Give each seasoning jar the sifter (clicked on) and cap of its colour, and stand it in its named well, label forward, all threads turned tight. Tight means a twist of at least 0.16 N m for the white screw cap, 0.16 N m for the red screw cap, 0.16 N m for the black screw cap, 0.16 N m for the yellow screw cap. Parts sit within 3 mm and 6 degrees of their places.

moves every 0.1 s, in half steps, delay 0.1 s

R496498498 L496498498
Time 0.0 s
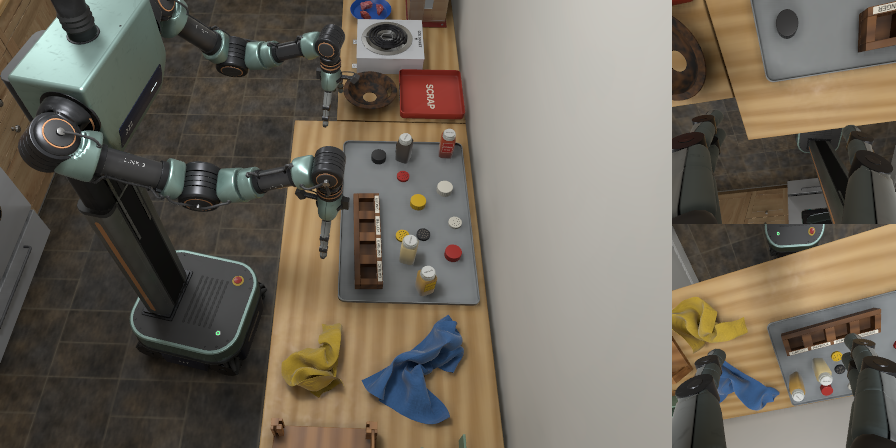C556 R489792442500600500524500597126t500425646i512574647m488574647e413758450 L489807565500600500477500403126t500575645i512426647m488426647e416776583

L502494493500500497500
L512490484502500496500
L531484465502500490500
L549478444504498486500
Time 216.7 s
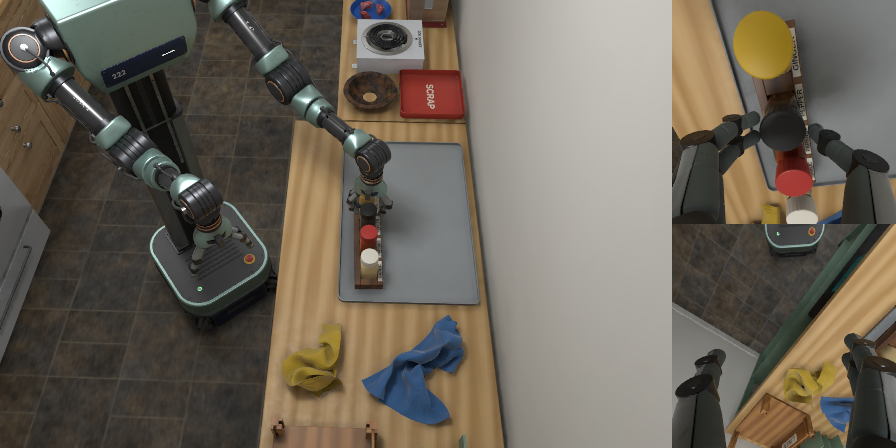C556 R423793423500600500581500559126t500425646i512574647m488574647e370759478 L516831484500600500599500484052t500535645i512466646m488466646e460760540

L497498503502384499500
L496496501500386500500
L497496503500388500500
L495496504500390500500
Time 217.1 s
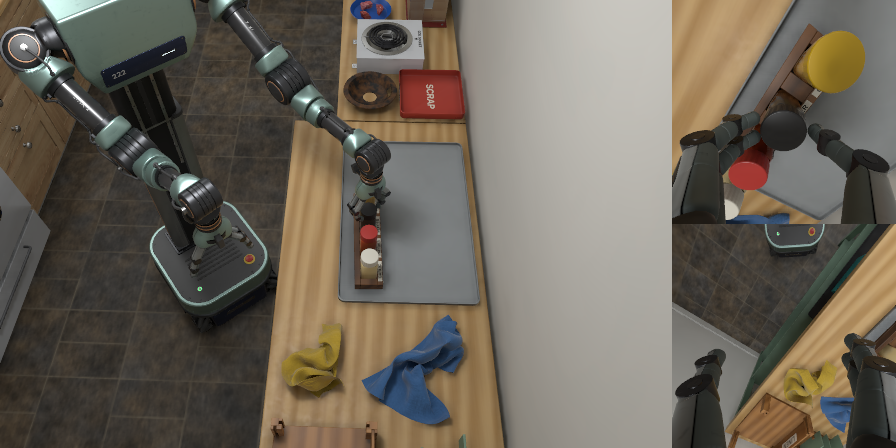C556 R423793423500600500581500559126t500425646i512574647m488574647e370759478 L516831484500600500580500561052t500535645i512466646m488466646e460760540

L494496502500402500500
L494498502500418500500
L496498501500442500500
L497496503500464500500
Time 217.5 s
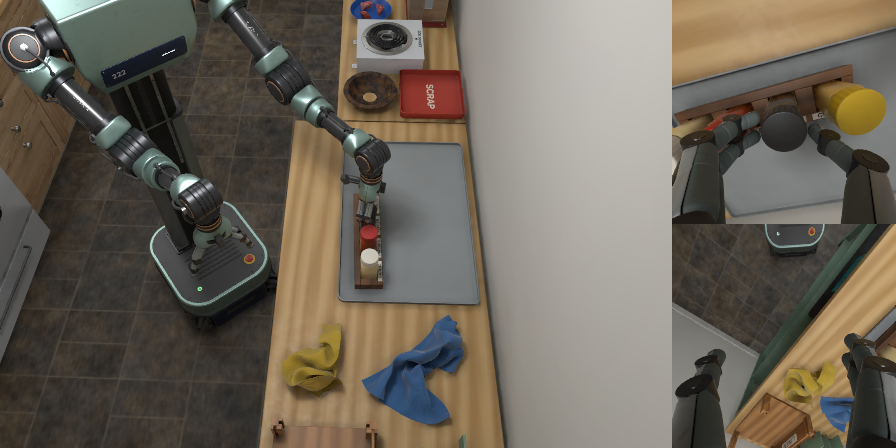C556 R423793423500600500581500559126t500425646i512574647m488574647e370759478 L516832484500600500526500596052t500535645i512466646m488466646e460761541

L497496503500482500500
hold
hold
L496496501
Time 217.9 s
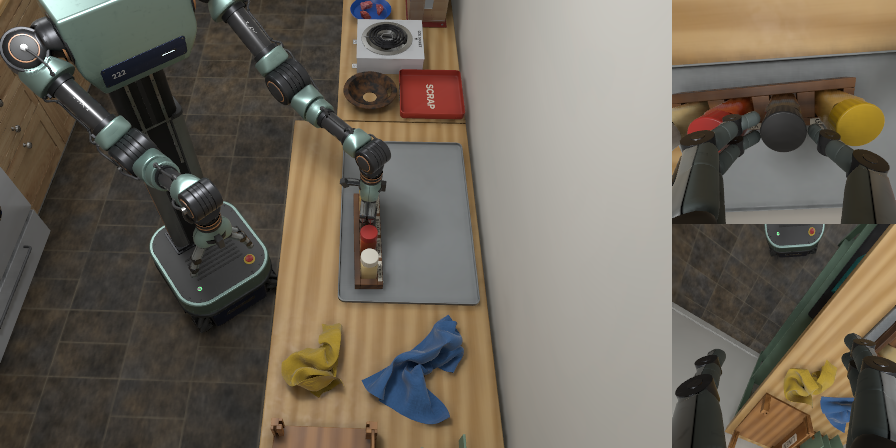C556 R423793423500600500581500559126t500425646i512574647m488574647e370759478 L516832484500600500515500599052t500535645i512466646m488466646e460761541

Lt500497500i500503500m500503500
Lt500495500i500505500m500504500
Lm500504500
Lt500495500i500505500m500504500
Lt500501500i500505500m500504500
Lt500501500i500500501m500504500
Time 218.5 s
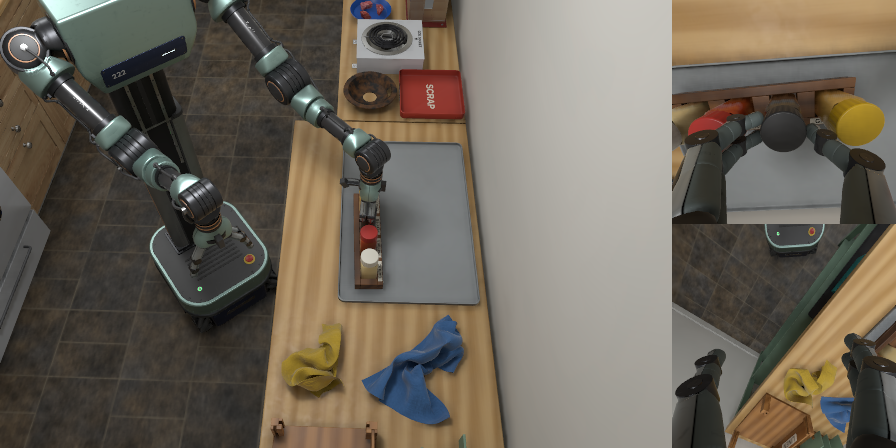C556 R423793423500600500581500559126t500425646i512574647m488574647e370759478 L516832484500600500515500599044t500531645i512470647m488470646e460761541

Lt500496499i500502499m500501500
Lt500488497i500506498m500505499
Lt500482496i500512497m500509498
Lt500481495i500513497m500512497
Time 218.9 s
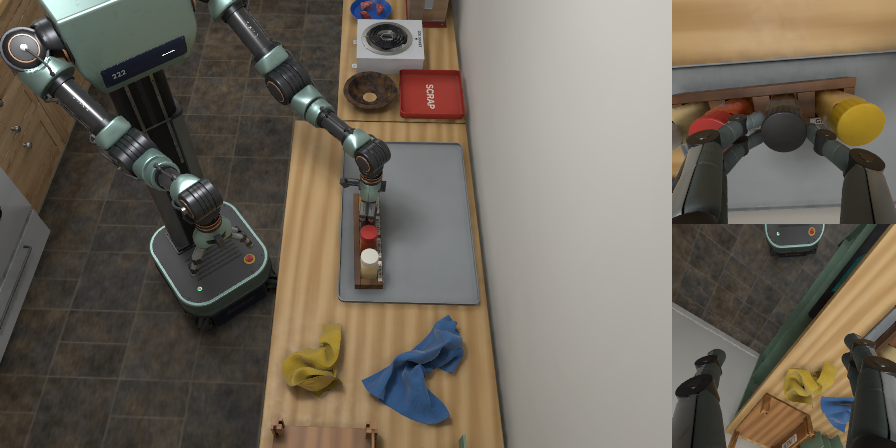C556 R423793423500600500581500559126t500425646i512574647m488574647e370759477 L516832484500600500515500599041t500530645i512472646m488471646e460761541

L497496503499502498500i500514497m500513497
L496500501499516498500
L496502501502534499500i500515496
L496504501502556499500
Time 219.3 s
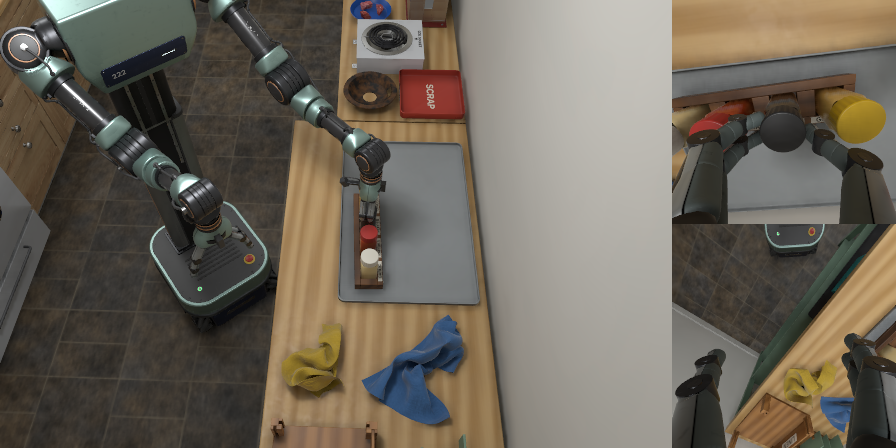C556 R423793423500600500581500559126t500425646i512574647m488574647e370759478 L516832484500600500522500598040t500529645i512472646m488472646e460761541

L497502503500574500500
L497502503500592500500
L498502501500602500500
L497502500500594500500
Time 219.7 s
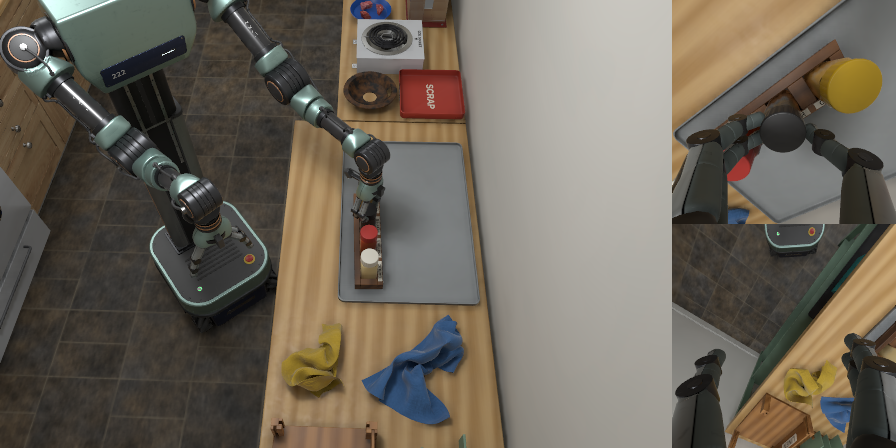C556 R423793423500600500581500559126t500425646i512574647m488574647e370759477 L516832484500600500570500571040t500529645i512472646m488472646e460761541

L497502503500572500500
L497502503500562500500
L497502503500558500500
L496502501500558500500
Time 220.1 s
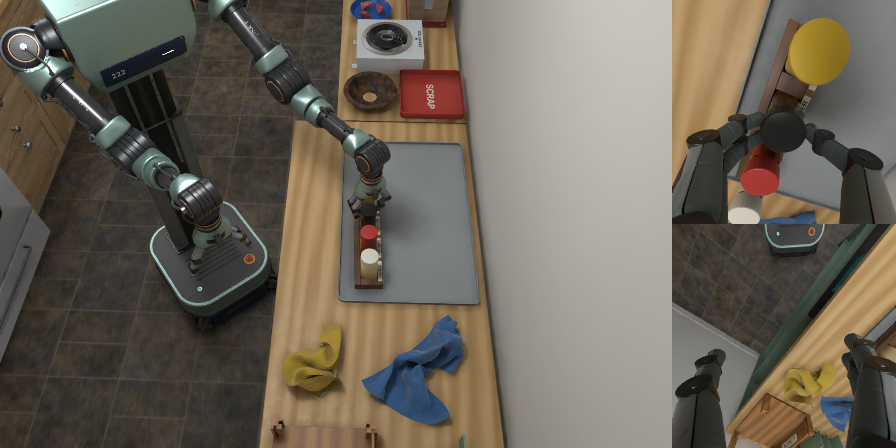C556 R423793423500600500581500559126t500425646i512574647m488574647e370759477 L516832484500600500596500528040t500529645i512472646m488472646e460760540

L496502501500560500500
L497502500500560500500
L497502500500558500500
L497502500500540500500
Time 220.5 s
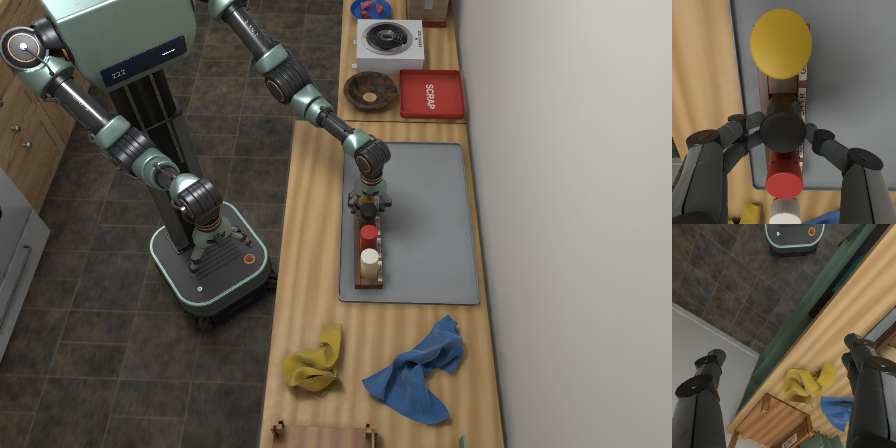C556 R423793423500600500581500559126t500425646i512574647m488574647e370759477 L516832484500600500599500488040t500529645i512471646m488472646e460760540

hold
L497502503
hold
hold
L498502504502506499500
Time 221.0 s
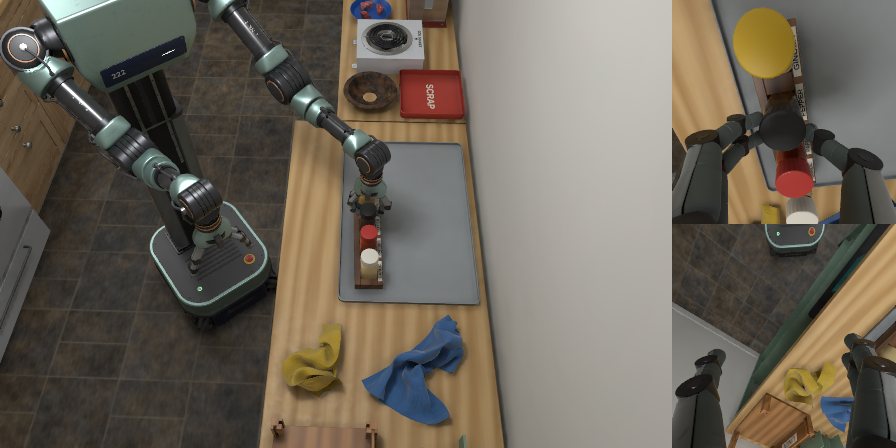C556 R423793423500600500581500559126t500425646i512574647m488574647e370759477 L516832484500600500597500476040t500529645i512471646m488472646e460760540

L498502504502512499500
L498502504500518500500
L498502504500520500500
L500502506499516498500
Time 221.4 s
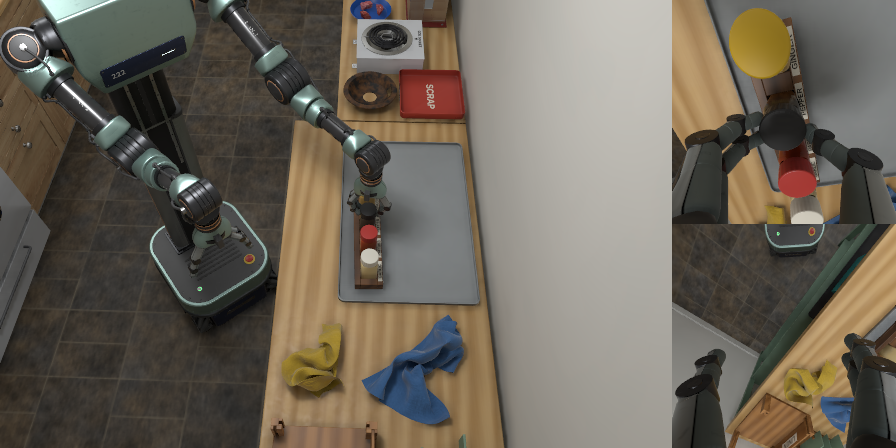C556 R422793423500600500581500559126t500425646i512574647m488574647e370759477 L516832484500600500595500470040t500529645i512470646m488473646e460759539

hold
hold
hold
L501500507502506499500
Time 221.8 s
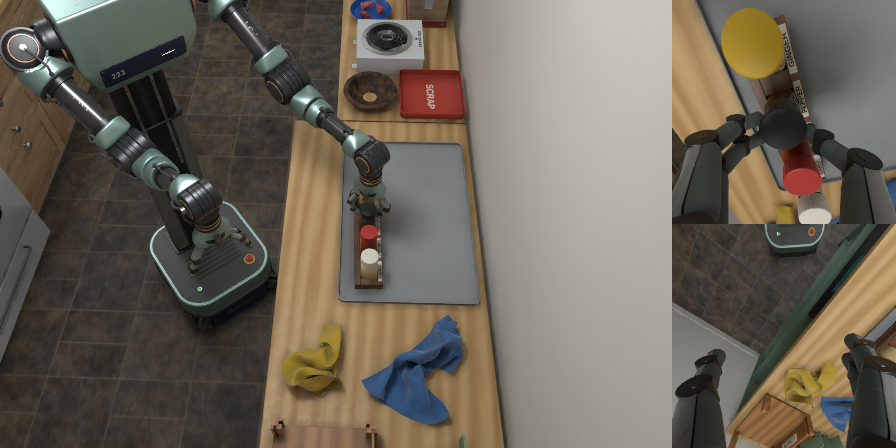C556 R422793423500600500581500559126t500425646i512574647m488574647e370759477 L516832483500600499593500464039t500529645i512470646m488474646e460760540

L499500508502512499500
L498502507502518499500
L499502508500522500500
L499502508500518500500
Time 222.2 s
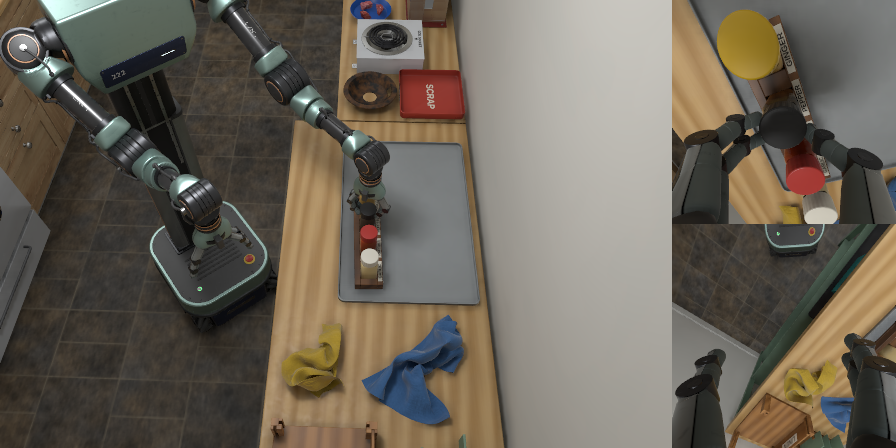C556 R422793423500600500581500559126t500425646i512574647m488574647e370759477 L515832483500600500591500458039t500529645i512470646m488475646e460760540

hold
hold
Li500518496m500507498
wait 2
L500498506502484499500
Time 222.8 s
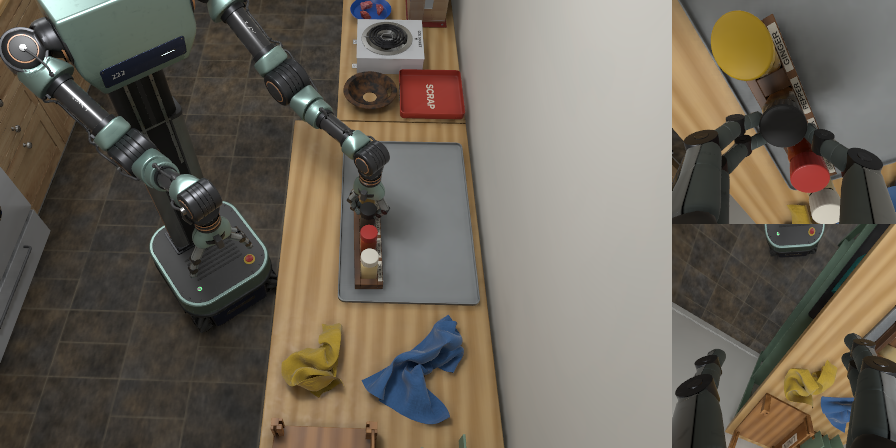C556 R422793423500600500581500559126t500425646i512574647m488574647e370759477 L515832483500600500588500453039t500529645i512470646m488476646e460760540

L498496501502468499500
L497496500500472500500
hold
hold
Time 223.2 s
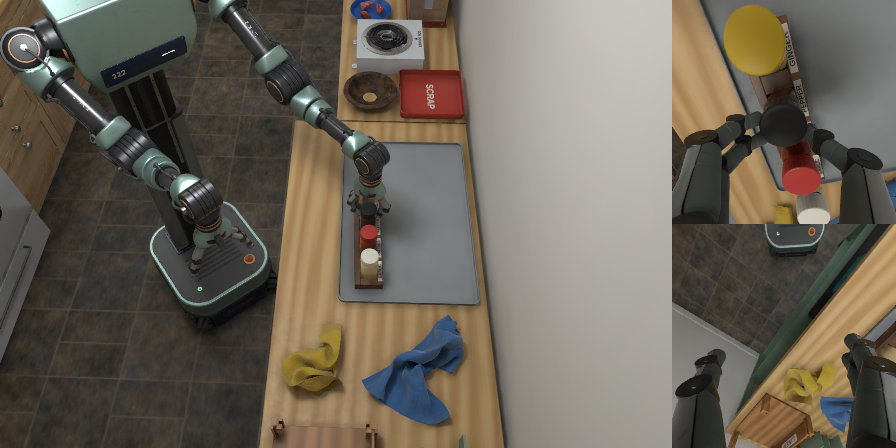C556 R423793423500600500581500559126t500425646i512574647m488574647e370759478 L515832483500600500594500467038t500528645i512470646m488476646e460759539

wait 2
Lt500487497i500514498m500505499
Lt500496499i500505499m500502499
Lt500501500i500499500m500499500
Lt500502500i500498500m500498500
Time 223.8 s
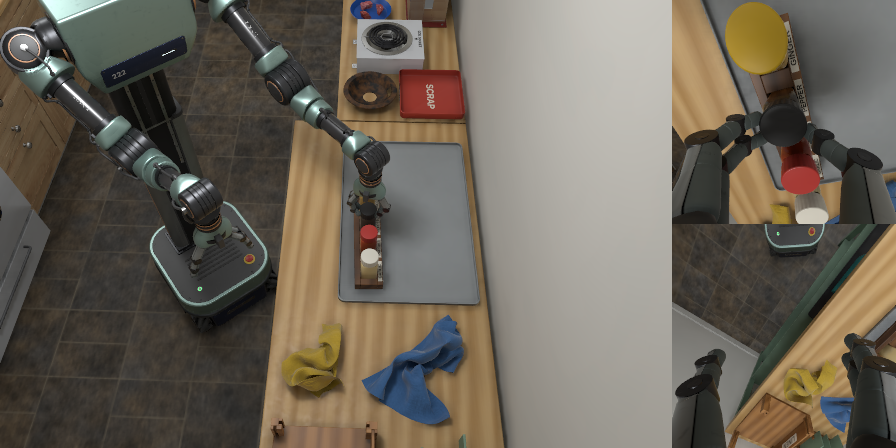C556 R423793423500600500581500559126t500425646i512574647m488574647e370759478 L515832483500600500595500468040t500529645i512469647m488475646e460759539

Lt500503500i500497500m500497500
Lt500504500i500496500m500496500
Lt500509500i500493500m500489501
Lt500507500i500496500
hold
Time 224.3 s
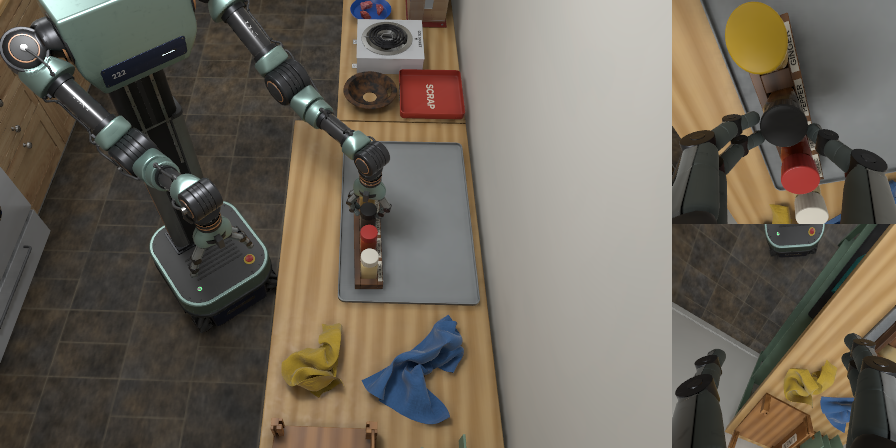C556 R423793423500600500581500559126t500425646i512574647m488574647e370759478 L515832483500600500595500468050t500535645i512464647m488470646e460759539

Lt500501500m500496500
L497494503
L497484503
L495470504
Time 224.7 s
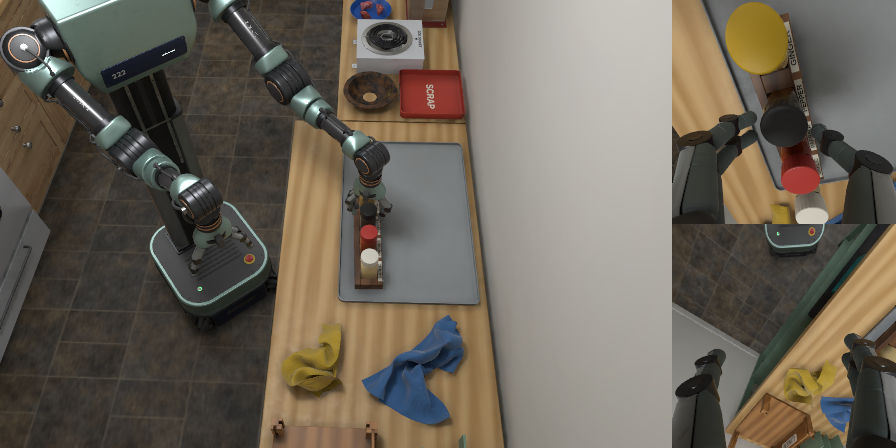C556 R423793423500600500581500559126t500425646i512574647m488574647e370759478 L515832483500600500595500468059t500539645i512462647m488463647e460759539

L491450508
L485432513
L474414522
L464408532
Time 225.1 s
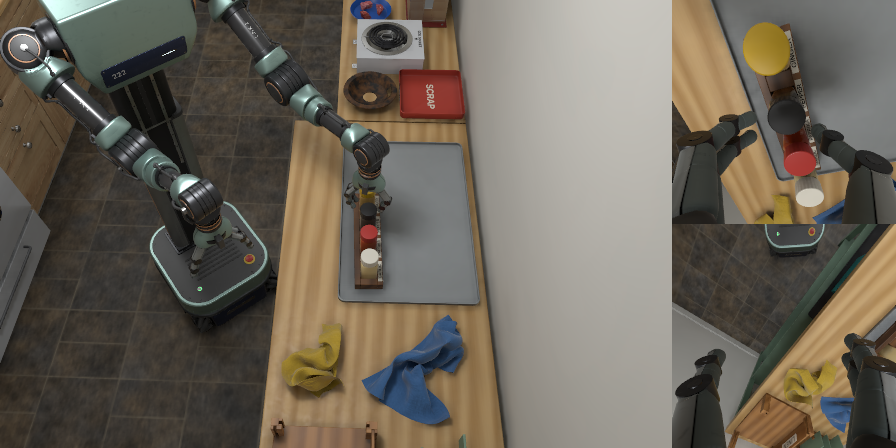C556 R423793423500600500581500559126t500425646i512574647m488574647e370759477 L514823484500600500595500468059t500539645i512462647m488462647e459763542

L462414533
L467432529
L477452520
L485468513
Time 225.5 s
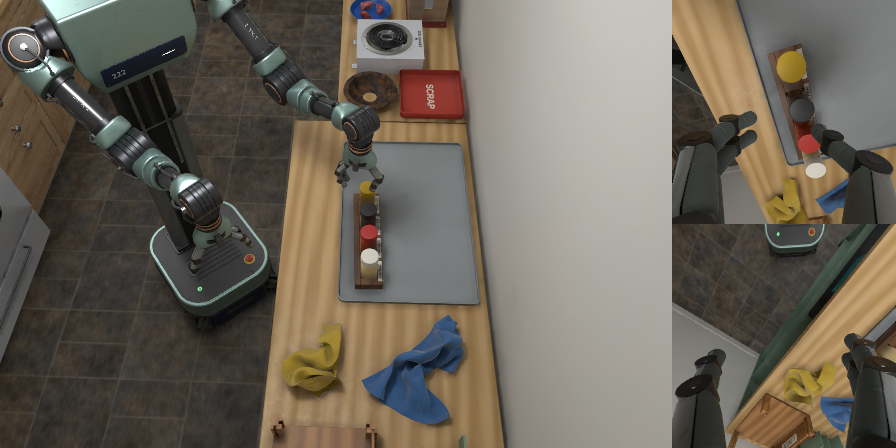C556 R423793423500600500581500559126t500425646i512574647m488574647e370759477 L508806490500600499595499468059t500539645i512462647m488462647e457769548

L492484507
hold
hold
hold
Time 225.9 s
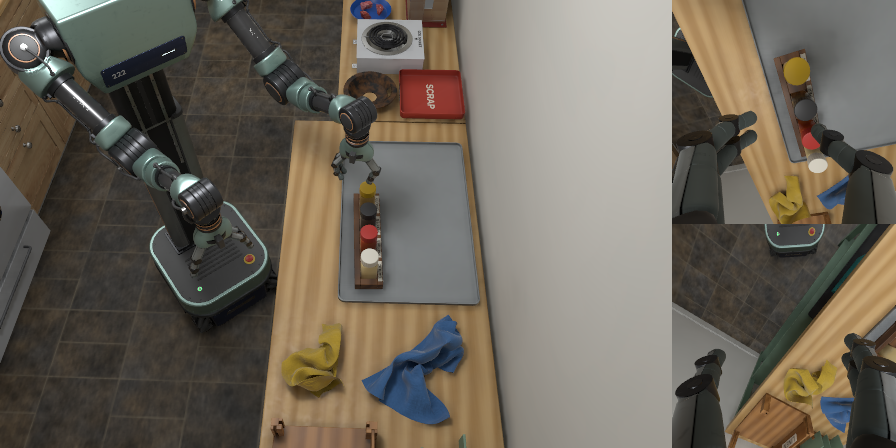C556 R423793423500600500581500559126t500425646i512574647m488574647e370759477 L506802492500600500595500468059t500539645i512462647m488462647e457769550

hold
hold
hold
hold
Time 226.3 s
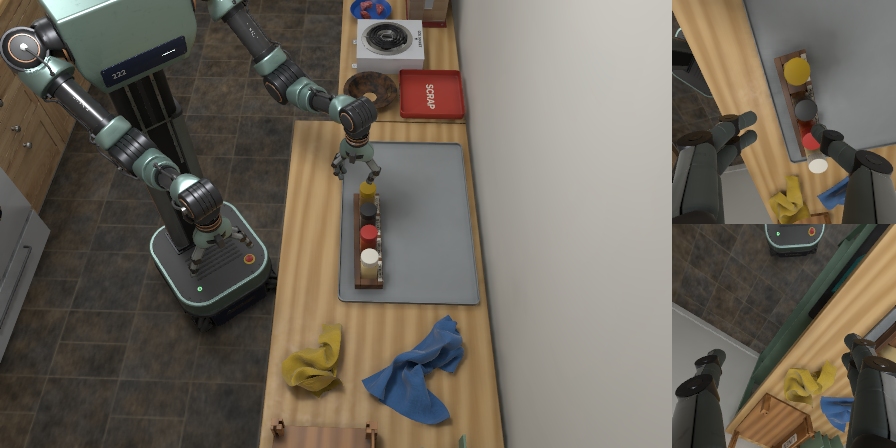C556 R423793423500600500581500559126t500425646i512574647m488574647e370759477 L506802492500600500595500468059t500539645i512462647m488462647e457769549

hold
hold
hold
hold
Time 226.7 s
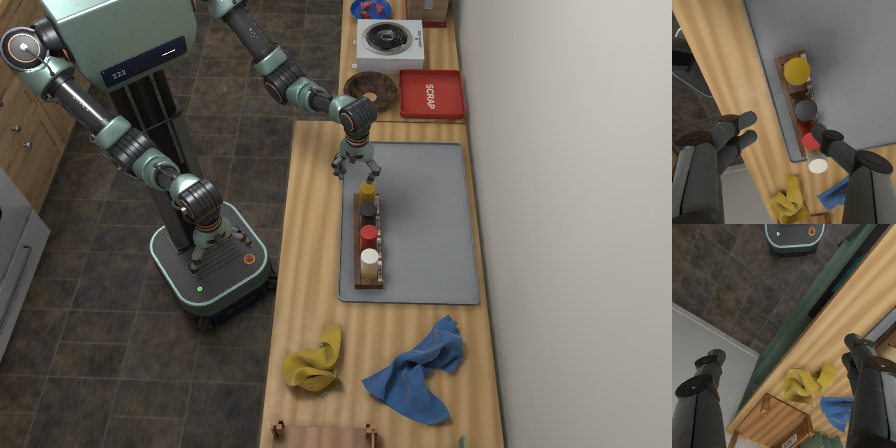C556 R423793423500600500581500559126t500425646i512574647m488574647e370759477 L506802492500600500595500468059t500539645i512462647m488462647e457769549

done
